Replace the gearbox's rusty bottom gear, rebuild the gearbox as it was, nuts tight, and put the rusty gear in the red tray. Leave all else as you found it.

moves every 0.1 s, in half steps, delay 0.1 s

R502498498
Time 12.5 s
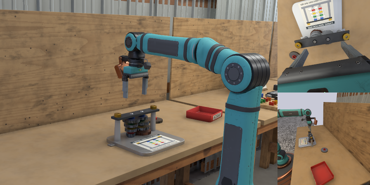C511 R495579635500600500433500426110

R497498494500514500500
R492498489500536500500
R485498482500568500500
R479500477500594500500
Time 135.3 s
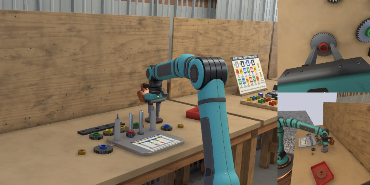C511 R520623710500600500430500429044

hold
hold
R502498498500500500460
R502498498500500500460
R500498498500500500460
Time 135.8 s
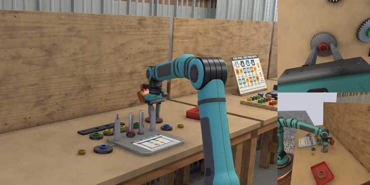C511 R520624710500600500430500429034

R500498498500500500490
R500488498502500500490
R500472498502500500490
R499440496
R499402492
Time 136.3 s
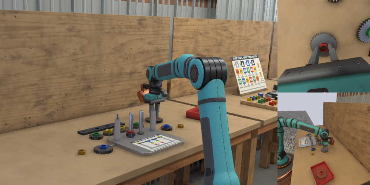C511 R520623710500600500430500429030

R498374486
R495366478
R491372465
R487382449
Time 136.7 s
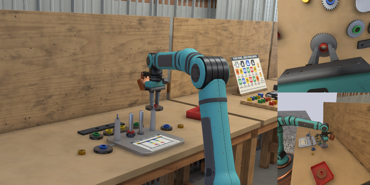C511 R520607709500600500430500429030

R480404428
R475432406
R471460389
R468480379
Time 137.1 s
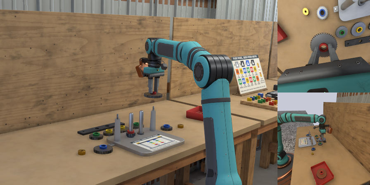C511 R517586697500600500430501429030

R467490377
R467496375
R467496375
R467496377
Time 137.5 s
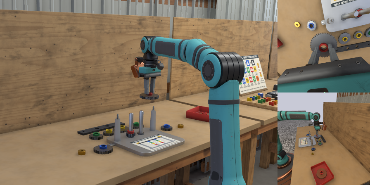C511 R511585675500600501430501429030

R467498377
R468506379
R472516395
R480526424
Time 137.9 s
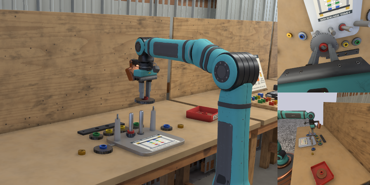C511 R505585653500600501430501429030

R490524457
R498514482
hold
hold
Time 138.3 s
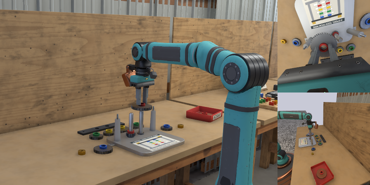C511 R503590643500600500430501429030

hold
hold
hold
R502496500
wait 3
R502502498
R502510498
R500518498
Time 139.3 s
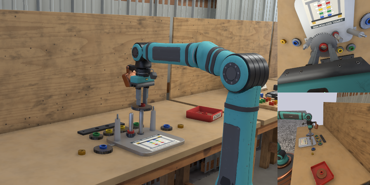C511 R503590643500600500430500429030

R500524498
R500532498
R502544500
R502562498
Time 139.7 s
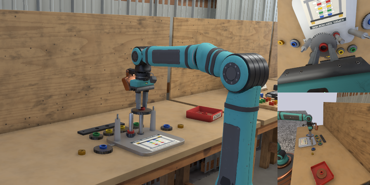C511 R503596643500600500430500429030

R502574500
R502578498
R502570498
R502552498
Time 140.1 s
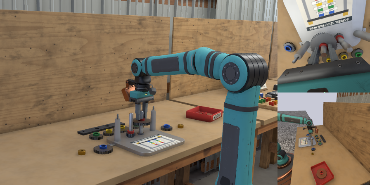C511 R503609643500600500430500429030

R500536498
R502520498
R502510498
R502502498
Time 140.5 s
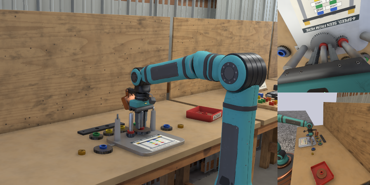C511 R503618643500600500430500429030

hold
hold
R500502500498500500514
hold
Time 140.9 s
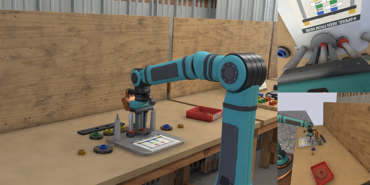C511 R503618643500600500430500429030

hold
R502498498
R502490498
R502472498
R502448498
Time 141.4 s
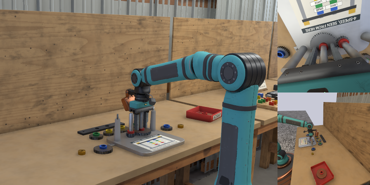C511 R503618643500600500430500429044

R502424498
R502408500
R502400500
R487408512
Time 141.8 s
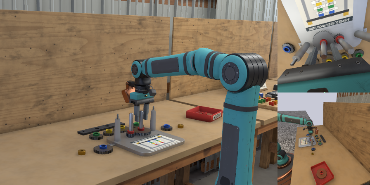C511 R503607643500600500430500429044

R462422535
R434448561
R418476578
R416514580
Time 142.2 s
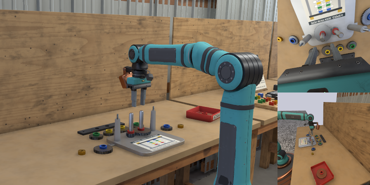C511 R497592648500600500430500429044

R425550573
R443584556
R461606538
R478608519502500502500
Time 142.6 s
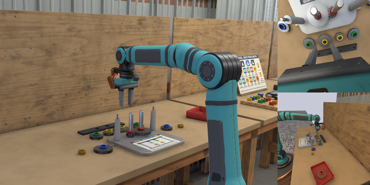C511 R483598662500600499430500429044

R489592508
R496560501
hold
R502508498
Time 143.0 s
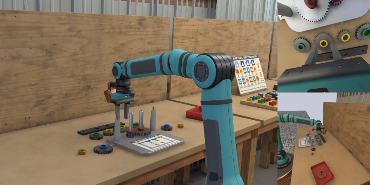C511 R480616664500600500430500429044

hold
hold
hold
R500516500
R500534500
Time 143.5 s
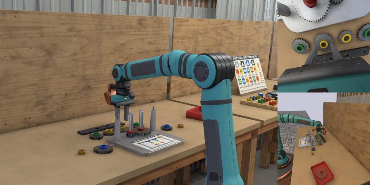C511 R480617664500600500430500429044

R500542500
R502532500
R502518500
R502510498
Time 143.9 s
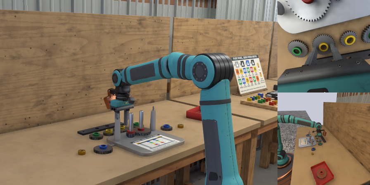C511 R480623665500600500430500429044

hold
hold
hold
R500498500500500500460
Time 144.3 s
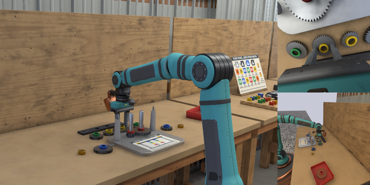C511 R480625664500600500430500429044

R500498500500500500460
R502498498500500500469
R502498498
R502490498
R502474498
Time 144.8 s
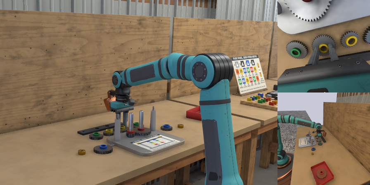C511 R480625665500600500430500429031

R502444498
R503408496
R507382493
R513374488
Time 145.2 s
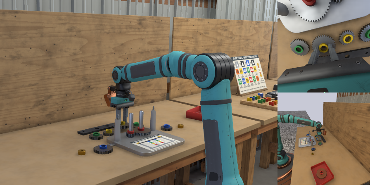C511 R480617664500600500430500429031

R520380481
R531386472
R545402456
R560426439
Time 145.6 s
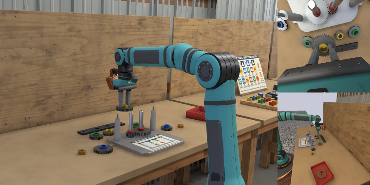C511 R483595661500600500430500429031

R575460427
R584490420
R573512430
R552526449
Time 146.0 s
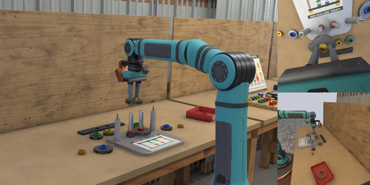C511 R494586652500600500430500429031

R529526472
hold
hold
R502496498
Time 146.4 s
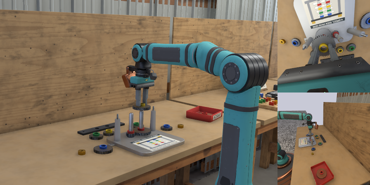C511 R503591643500600500430500429031

hold
hold
R500502498
R500510498
R500518498
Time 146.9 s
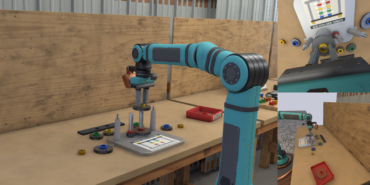C511 R503592643500600500430500429031

R500524498
R500538498
R502554498
R502570498
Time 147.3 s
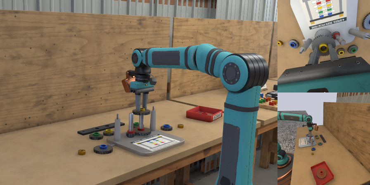C511 R503598643500600500430500429031

R502576500
R500564500
R502544498
R502522498
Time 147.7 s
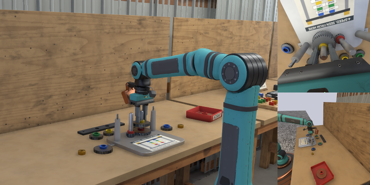C511 R503610643500600500430500429031

R502512498
hold
hold
hold
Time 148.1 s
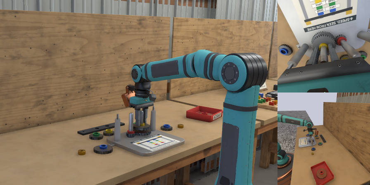C511 R503614643500600500430500429031

R500502498500498500513
hold
hold
R502498500
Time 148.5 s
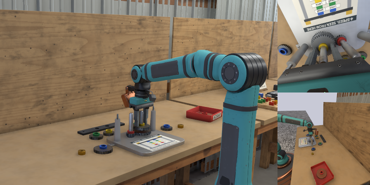C511 R503614643500600500431500428044

R502484500
R502462500
R502430498
R502400498
R484392500
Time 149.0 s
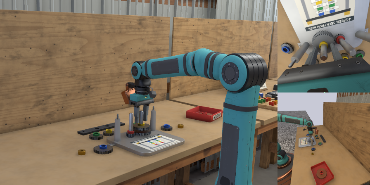C511 R503609643500600500431500428044

R452408506
R421442511
R399470516
R391494517
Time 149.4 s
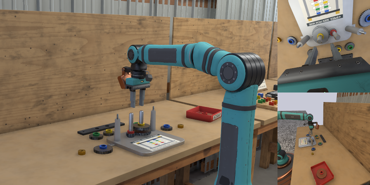C511 R496592644500600500431500428044

R391512517
R401534513
R417560511
R437584508
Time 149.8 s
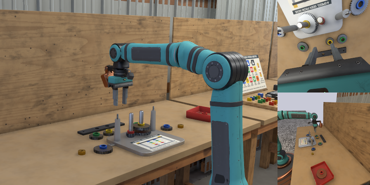C511 R476593647500600500431500428044

R458600504
R476596501
R490580499
R496554501
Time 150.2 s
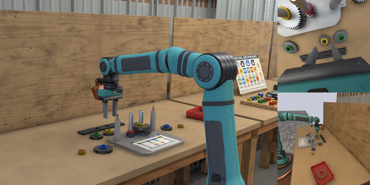C511 R467610648500600500431500428044

hold
R502506498
R502498498
hold
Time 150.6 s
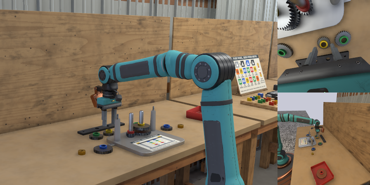C511 R466617648500600500431500428044

hold
R500518500
R500534500500502500500
R500542500
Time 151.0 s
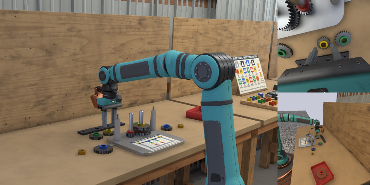C511 R466619648500600500431500428044

R502530498
R502518498
R502510498
R502506500
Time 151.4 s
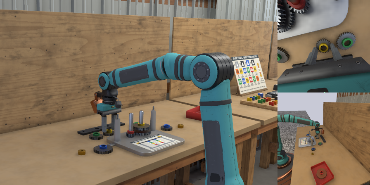C511 R466624648500600500430500429044

hold
hold
R500498498500500500460
R500498498500500500460
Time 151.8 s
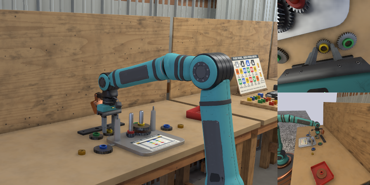C511 R466625648500600500430500429044

R500498498500500500467
hold
R502496498
R502482498
R502460498
R504426497
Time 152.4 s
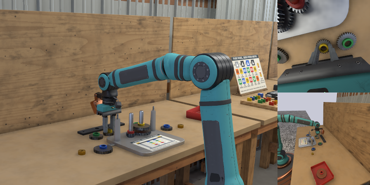C511 R466624648500600500430500429030

R508398497
R513382492
R517380488
R526384480
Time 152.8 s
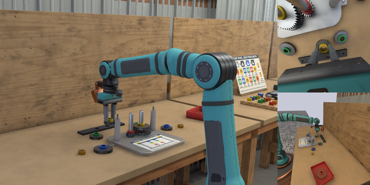C511 R467609648500600500430500429030

R539392473
R559414460
R576442447
R589476438
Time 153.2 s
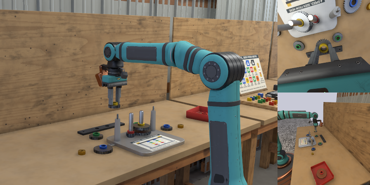C511 R473589643500600500430500429030

R592500437
R572522450
R546530468
R520524485
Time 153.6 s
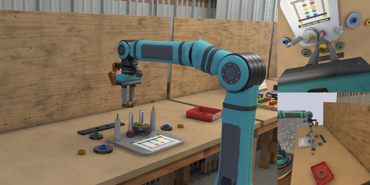C511 R487587634500600500430500429030

hold
hold
hold
R502504498
R502512498
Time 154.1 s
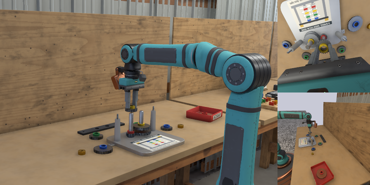C511 R491591631500600500430500429030

R502520498
R502526498
R502540500
R502556500
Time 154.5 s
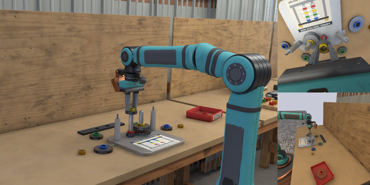C511 R491595631500600500430500429030

R502572498
R502578498
R500564498
R500544500
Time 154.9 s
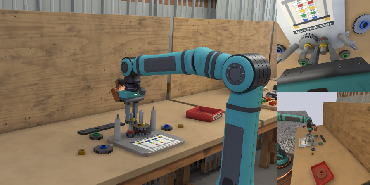C511 R491607631500600500430500429030

R502524498
R502514498
R502506498
hold
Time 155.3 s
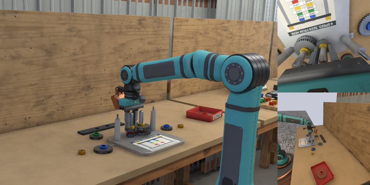C511 R491614631500600500430500429030

hold
R500500500500500500514
hold
hold
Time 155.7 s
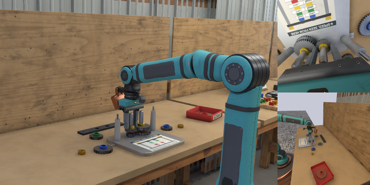C511 R491614631500600500430500429043

R502498498
R502486498
R502464498
R502430498
R502398498
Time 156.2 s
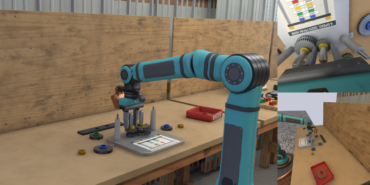C511 R491612631500600500430500429044

R504392518
R509408549
R513442583
R516470603
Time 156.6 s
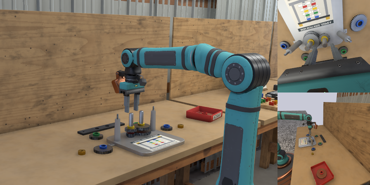C511 R492594634500600500430500429044

R517488613
R518496617
R518504617
R517512613
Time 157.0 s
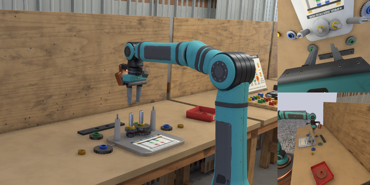C511 R494590652500600499430499429044

R516532605
R514558589
R511584567
R508602543
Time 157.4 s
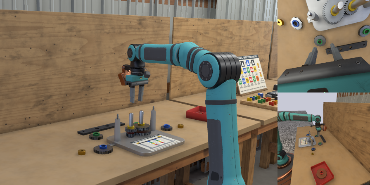C511 R497596674500600499430499429044

R505598524
R503582510
R503554504
R500526500
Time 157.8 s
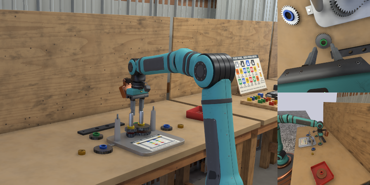C511 R498613680500600500430500429044

R500508498
hold
hold
hold
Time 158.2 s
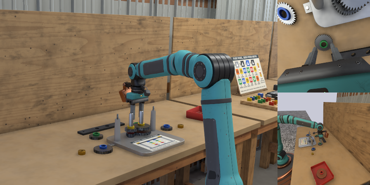C511 R498617680500600500430500429044

R502516500
R502534500
R502542500
R500532498
R500518498
